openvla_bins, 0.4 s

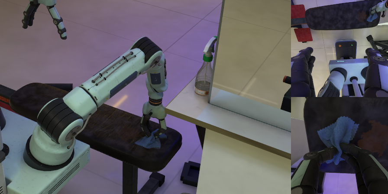R 35 170 2260, -5 83 56, -87 -31 38, 2, tips 0 -15 176, 15 9 178, -15 10 178. L -404 -274 1947, -5 83 56, 87 31 -39, 152, tips 0 92 177, 15 -91 178, -15 -91 178. Camera 2059, 5 -83 -56

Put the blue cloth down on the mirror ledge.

126 92 97 128 128 128 0 128 128 128 128 128 128 128 128 128 128 128 128 128 128 128 255 128 128 128 128 128 128 128 128 128
